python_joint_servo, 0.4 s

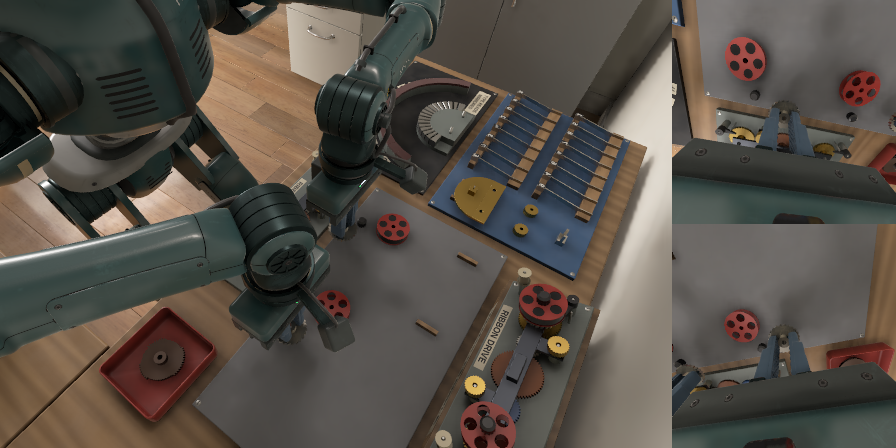R joints 109 38 -108 103 -77 80 -118, 453 -152 56, 0 0 -100, 0 -100 0, 15. L joints 92 18 -87 98 93 -94 80, 421 16 55, -1 0 -100, 0 -100 0, 15. Torso joints 266. Base. Camera 604 -290 550, -31 49 -81, 82 57 2
right.servo_j([1.896, 0.661, -1.892, 1.795, -1.341, 1.402, -2.067])
right.gripper.move(0.015)
left.servo_j([1.601, 0.315, -1.513, 1.708, 1.615, -1.640, 1.392])
left.gripper.move(0.015)
torso.move(0.266)
base.move(0.000, 0.000, 0.000)

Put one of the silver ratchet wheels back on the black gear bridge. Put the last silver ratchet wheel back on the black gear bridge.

right.servo_j([1.966, 0.633, -1.838, 2.050, -1.291, 1.406, -1.791])
right.gripper.move(0.000)
left.servo_j([1.640, 0.478, -1.450, 2.000, 1.701, -1.691, 1.530])
left.gripper.move(0.000)
torso.move(0.265)
